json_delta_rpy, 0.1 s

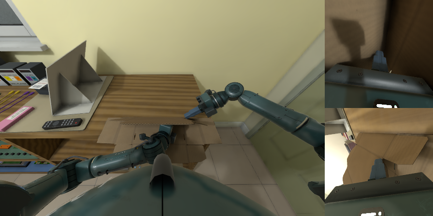R 441 -116 880, -11 81 -58, 8 -57 -82, 0. L 425 -40 816, 81 -32 -50, 46 -18 87, 0. Base. Head 0 45. Camera 110 0 1261, 71 0 -71, 0 -100 0

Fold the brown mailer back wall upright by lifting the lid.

{"right": {"position": {"x": 1.6, "y": -0.1, "z": 1.2}}}
